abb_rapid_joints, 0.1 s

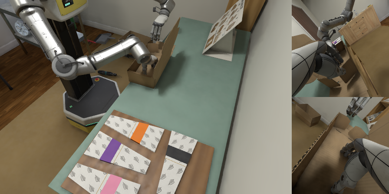R joints 43 29 -48 94 71 -67 -34, 609 -27 816, 2 1 -100, 4 100 1, 99, tips 10 -5 133, 25 113 134, 7 106 134, -11 109 131. L joints 24 54 -25 108 107 -63 -57, 540 209 895, 3 -38 -93, -6 92 -38, 7, tips 18 -46 135, 25 -82 136, 6 -55 135, -11 -55 131. Torso joints 750. Base. Camera 947 -753 1525, -28 58 -76, 90 44 0
T_ROB_R: MoveAbsJ [43.0,28.6,-47.6,93.5,70.9,-67.0,-34.5], vmax, fine, tool0;
T_ROB_R: g_MoveTo 98.6;
T_ROB_R: Set_thumb [9.5,-5.1,133.5];
T_ROB_R: Set_index [24.6,112.9,133.6];
T_ROB_R: Set_middle [6.8,106.4,133.6];
T_ROB_R: Set_ring [-11.3,109.2,131.4];
T_ROB_L: MoveAbsJ [23.8,54.1,-24.7,108.3,107.1,-63.4,-56.7], vmax, fine, tool0;
T_ROB_L: g_MoveTo 6.7;
T_ROB_L: Set_thumb [17.7,-45.7,134.6];
T_ROB_L: Set_index [24.7,-81.8,135.6];
T_ROB_L: Set_middle [6.3,-55.3,135.2];
T_ROB_L: Set_ring [-11.0,-55.0,131.5];
Set_torso [750.4];
Set_base [0.0,0.0,0.0];

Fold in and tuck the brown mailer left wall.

T_ROB_R: MoveAbsJ [42.7,28.2,-48.1,92.1,70.8,-66.9,-35.0], vmax, fine, tool0;
T_ROB_R: g_MoveTo 98.4;
T_ROB_R: Set_thumb [9.5,-3.2,134.3];
T_ROB_R: Set_index [24.5,113.5,133.7];
T_ROB_R: Set_middle [6.0,107.7,135.0];
T_ROB_R: Set_ring [-11.2,109.6,131.3];
T_ROB_L: MoveAbsJ [24.0,54.1,-24.8,108.1,107.2,-63.5,-56.7], vmax, fine, tool0;
T_ROB_L: g_MoveTo 3.2;
T_ROB_L: Set_thumb [17.5,-45.5,134.6];
T_ROB_L: Set_index [24.7,-75.8,135.6];
T_ROB_L: Set_middle [6.3,-54.7,134.8];
T_ROB_L: Set_ring [-11.0,-54.9,131.5];
Set_torso [749.6];
Set_base [0.0,-0.2,0.0];
